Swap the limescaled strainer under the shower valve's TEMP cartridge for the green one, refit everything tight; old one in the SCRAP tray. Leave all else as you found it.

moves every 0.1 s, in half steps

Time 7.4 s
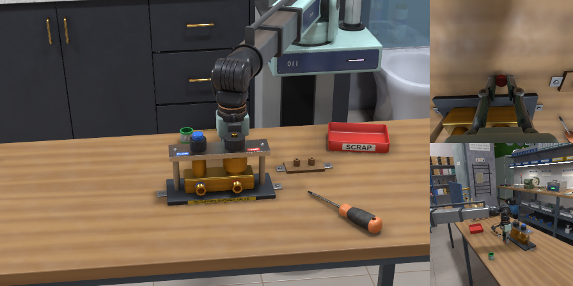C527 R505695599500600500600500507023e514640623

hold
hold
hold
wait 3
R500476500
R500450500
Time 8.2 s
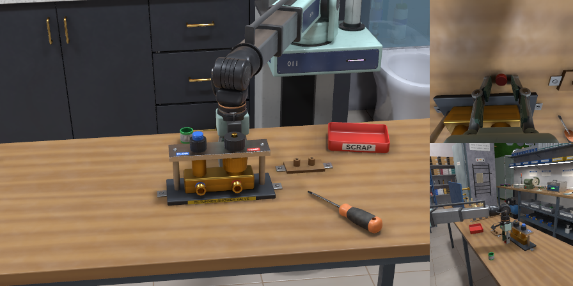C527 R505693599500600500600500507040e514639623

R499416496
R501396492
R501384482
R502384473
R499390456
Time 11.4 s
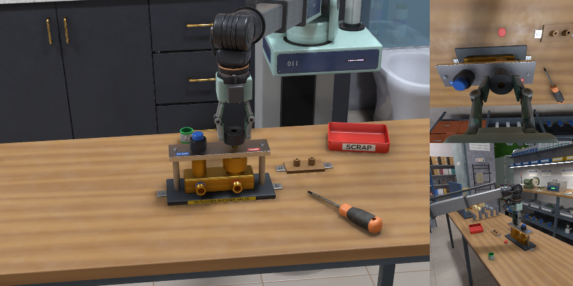C527 R505662577500600500600500507045e513611600

R493428509
R483446523
R472470539
R455502560
R443524576
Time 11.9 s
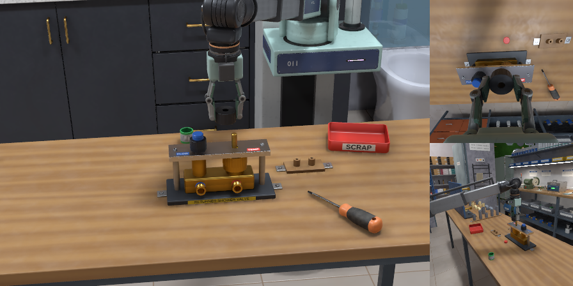C527 R499654584500600500600500507045e509602606

R438552583
R443576576
R455598560
R467610546
R476618530
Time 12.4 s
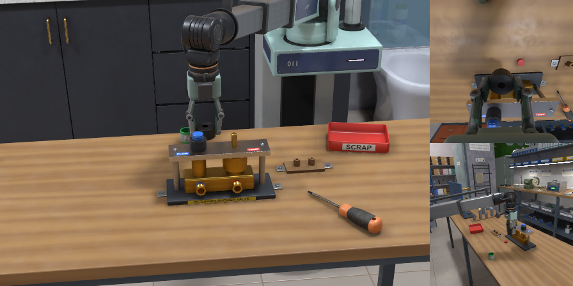C527 R489670598500600500600500507045e499617620

R485620521
R492606511
R497584507
R498558502
R500538500
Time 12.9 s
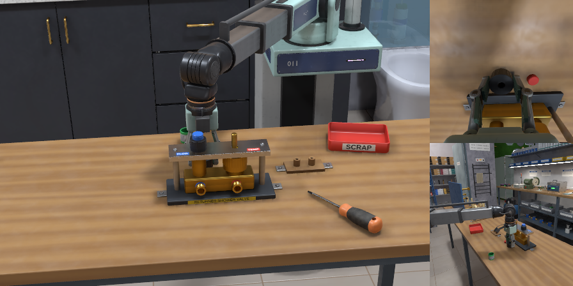C527 R487693601500600500600500507045e498636623

R500522500
hold
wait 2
R500500500500500500517
hold
hold
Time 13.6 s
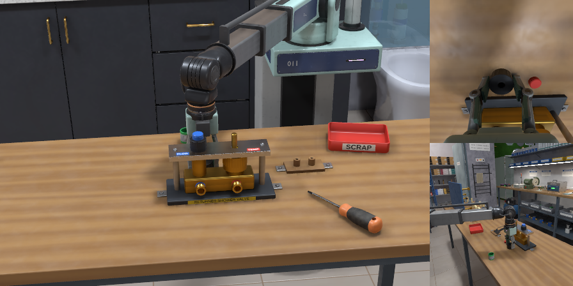C527 R487694601500600500600500507046e498639623

hold
hold
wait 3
R500476500
R500450500
R500418498
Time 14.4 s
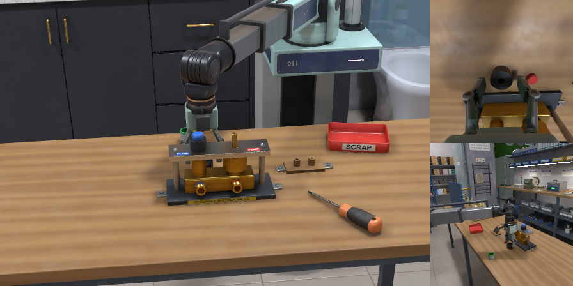C527 R487689601500600500600500507062e498635623

R499398494
R500386486
R498382476
R498388460
R495396444500500500478
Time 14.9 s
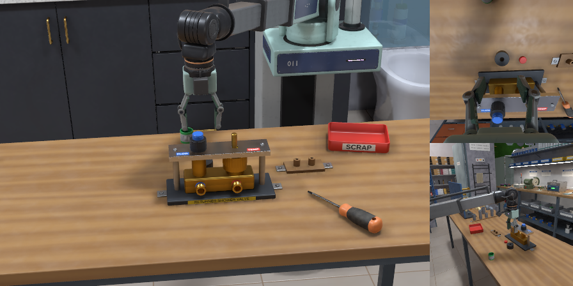C527 R487667597500600500600500507062e497615619

R494414424
R492434410
R494460412
R494486424
R496510448
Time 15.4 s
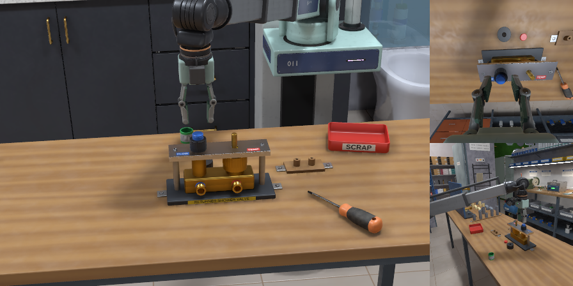C527 R485654578500600500600500507040e495602602

R497530468
R500540486
R499542496
R500528500
hold
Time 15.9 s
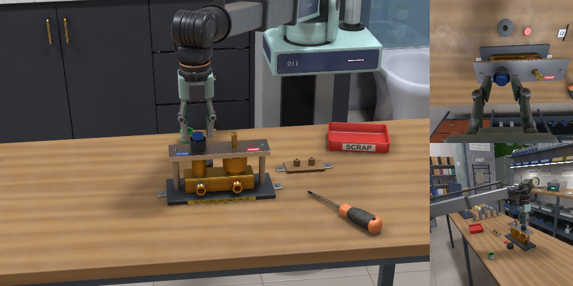C527 R485661575500600500600500507040e495609598

hold
hold
R500500500500500500475
hold
hold
hold
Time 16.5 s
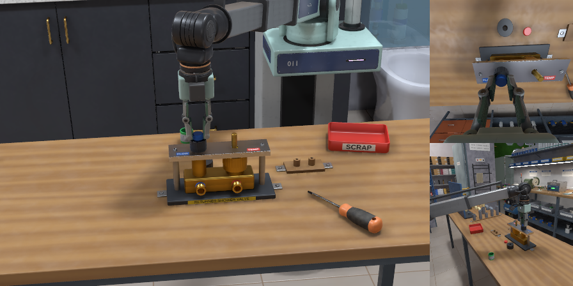C527 R485661576500600500600500507023e495609598

hold
hold
hold
R500500500500500500490
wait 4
R498488500
R498476500
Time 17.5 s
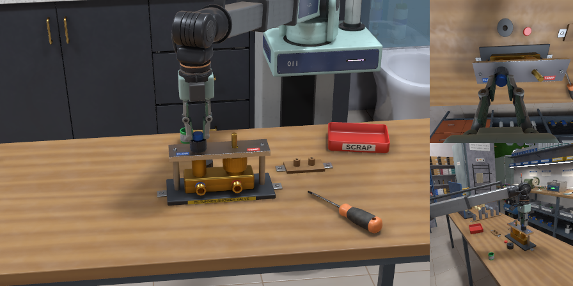C527 R485661576500600500600500507023e495609598

R498464500
R498450500
R496458503
R492460511
R478472530
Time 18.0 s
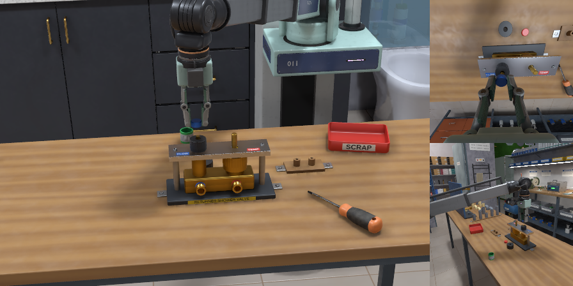C527 R485653576500600500600500507023e494601599

R462492544
R447518563
R440542572
R442570570
R451592560
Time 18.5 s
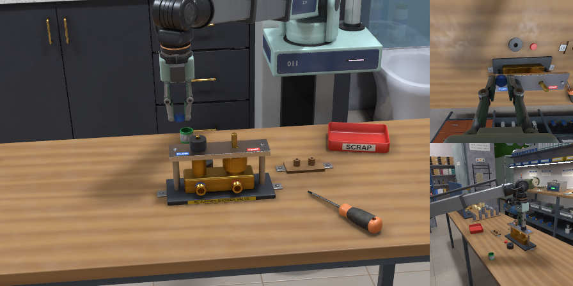C527 R475655587500600500600500507023e485605611

R463608546
R473616533
R481620523
R488620514
R493604509
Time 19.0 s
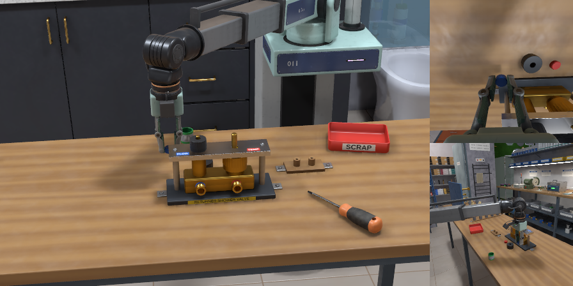C527 R468682596500600500600500507023e480628618

R499582504500500500500
R500556502
R500538500
R500522500
hold
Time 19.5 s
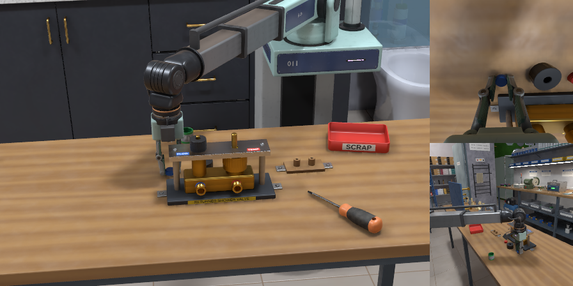C527 R467695597500600500600500507023e480639618

hold
R500500500500500500517
hold
hold
hold
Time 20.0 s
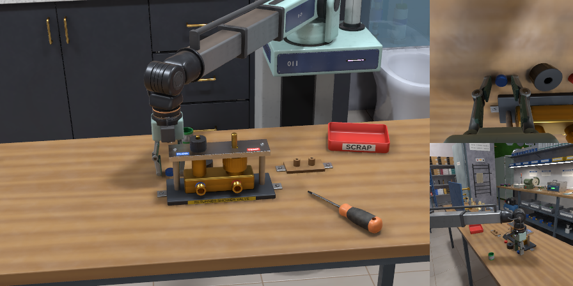C527 R467695597500600500600500507040e480639619

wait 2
R500476500
R502446498
R503412495
R507390491
R514380484
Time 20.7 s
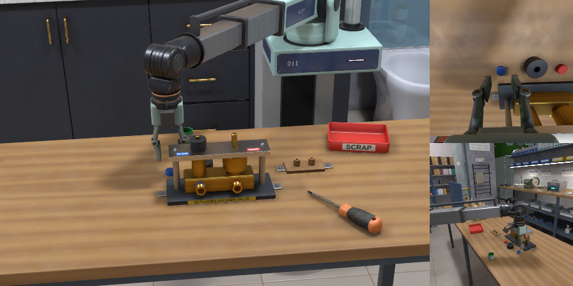C527 R468683596500600500600500507040e480628618

R522380474
R534390458
R546402442500500500512
R560426428
R565450421
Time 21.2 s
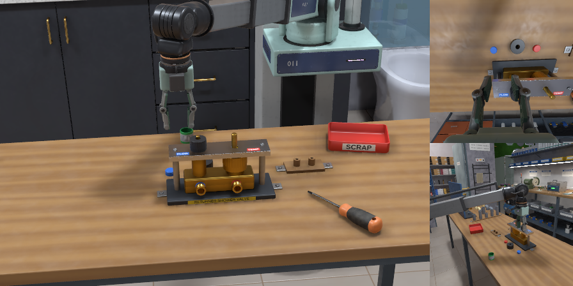C527 R476659586500600500600500507040e487608608

R556478430
R542500447
R528526469
R516544483
R505550493
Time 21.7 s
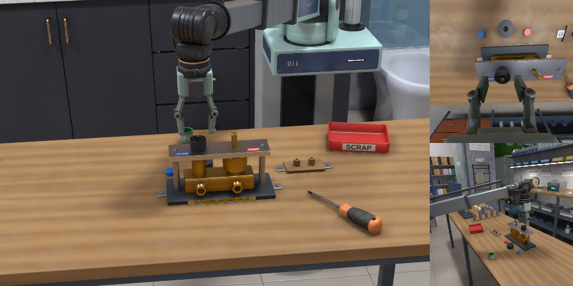C527 R485660576500600500600500507052e495608598

R502546498
R500532500
hold
hold
hold
R500500500500500500479
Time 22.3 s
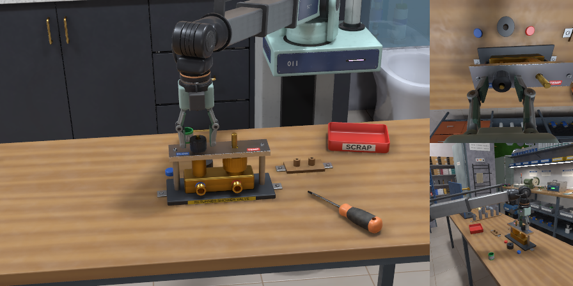C527 R485666575500600500600500507052e495614598

hold
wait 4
R500500500500500500495
hold
hold
R500476500
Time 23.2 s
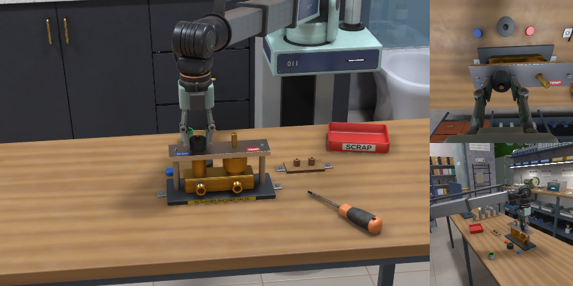C527 R485666575500600500600500507035e495614598

R500450500
R495428497
R489424492
R471444480
R455468469
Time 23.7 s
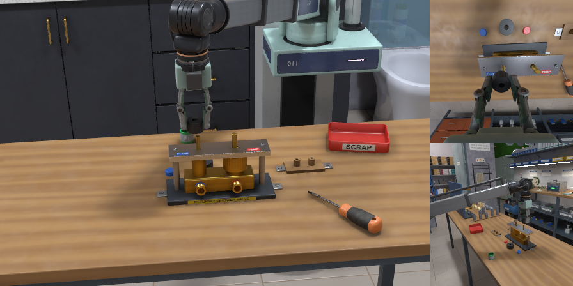C527 R484655575500600500600500507035e493602597

R432500452
R413524439
R409550435
R416574440
R432594452
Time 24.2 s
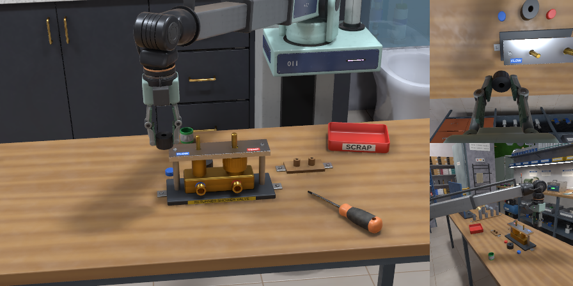C527 R466659562500600500600500507035e477607584

R448612464
R463620473
R477624483
R486610490
R493590495
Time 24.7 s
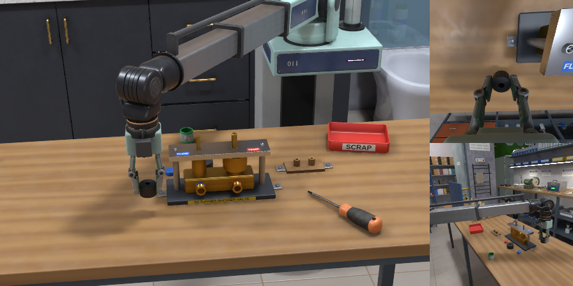C527 R458685556500600500600500507035e469630578

R498562498
R500542500
R500522502
hold
hold
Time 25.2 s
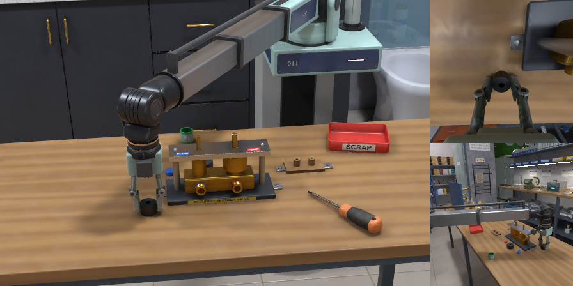C527 R458694556500600500600500507035e469638578

hold
R500502500500500500517
hold
hold
hold
hold
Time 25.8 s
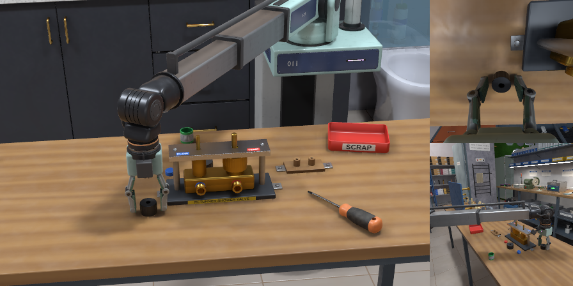C527 R458694556500600500600500507052e469638578

hold
R500474500
R504448499500498500500
R522428497500494500500
R545428493500490500500
R579442488502486500500
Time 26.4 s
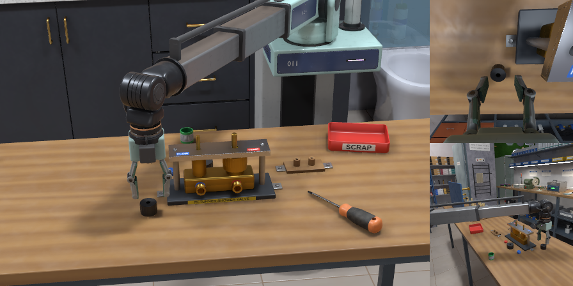C527 R461684556500600500600500510052e472629578

R605456484500482500500
R622472481500480500500
R628486480500480500500
R630494480500480500500
R632498479500482498500
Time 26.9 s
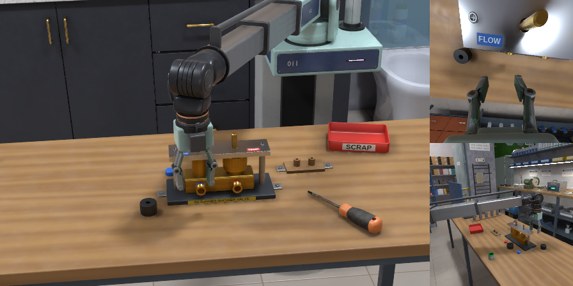C527 R483678552500600500597500523052e495624575

R632498479500482498500
R632500479500484498500
R632500479500484500500
R632500479500484500500
R632500479500482500500
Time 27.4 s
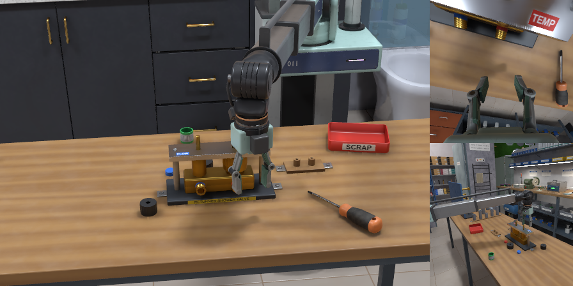C527 R516678547500600500593500536052e522624571

R630500480500482500500
R630500480500484500500
R630498480500484498500
R632498479500484498500
R630500480500482498500
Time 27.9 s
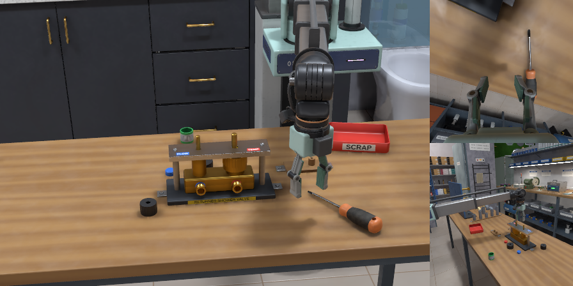C527 R541678543500600500588500547052e547623567

R626506480500482500500
R617514482500482500500
R589524486500486500500
R557530491500490500500
R526524496
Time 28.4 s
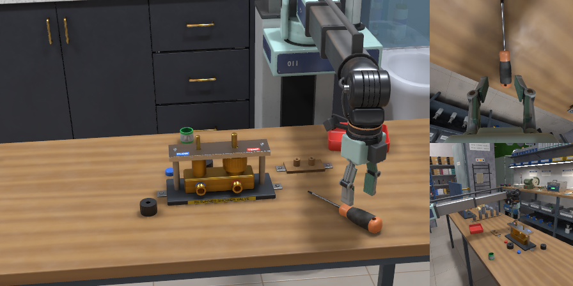C527 R567681539500600500581500558052e568626564

hold
hold
hold
R500500500
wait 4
R502518502
R505536503
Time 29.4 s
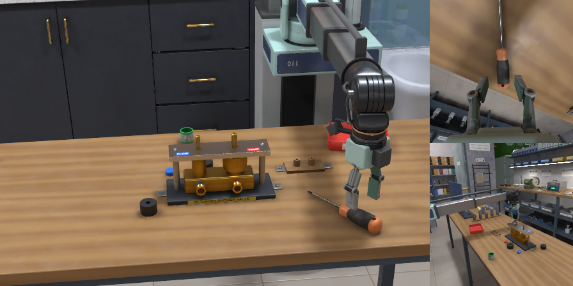C527 R568683539500600500581500559052e569628564

R505550503
R505550503
R502546502
R500542500
R500528500
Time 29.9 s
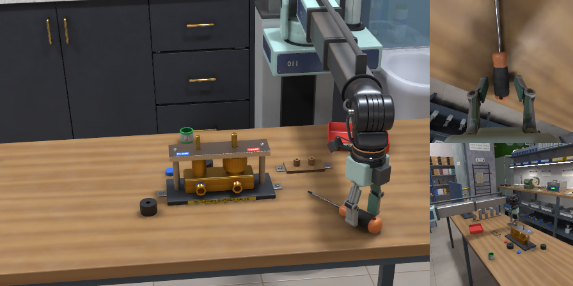C527 R569693539500600500581500559052e570638564

hold
hold
R500500500
R500500500500500500478
hold
hold
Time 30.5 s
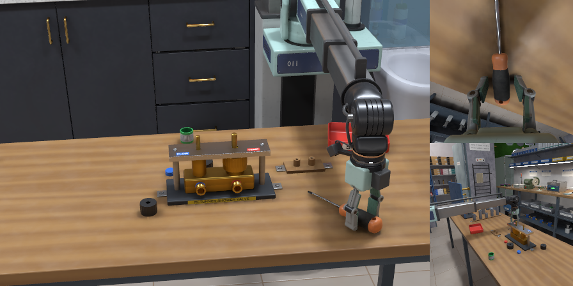C527 R569695539500600500581500559046e570639564

hold
hold
hold
hold
R500500500500500500497
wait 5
R500480500
R498460500498500498500
R495438507489498492500
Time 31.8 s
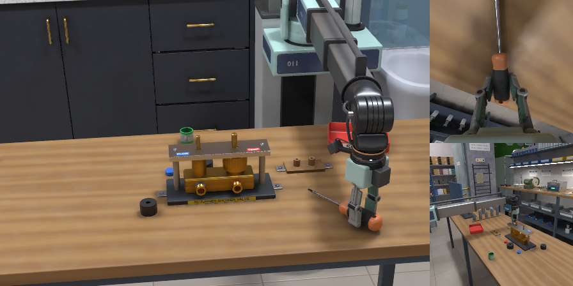C527 R569693539500600500581500559033e570637565

R490426514477498483500
R485406523463496473500
R481388531454496465500
R476374540445494458500
R469374547440494453500
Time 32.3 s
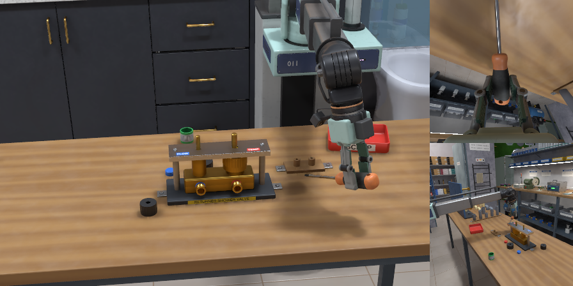C527 R566672544521594473579500561033e556621584

R461386561437494449500
R451402576437494447500
R442426592437494449500
R433448602439496449500
R428470608442496450500
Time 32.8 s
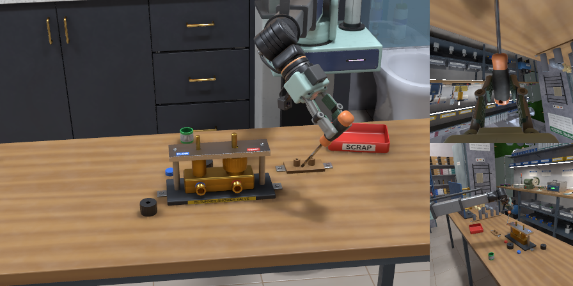C527 R555652561553558438576500565033e531622621

R428488610446496452500
R437502601448494455500
R446516583453494457500
R462532557460496464500
R477540532469498472500
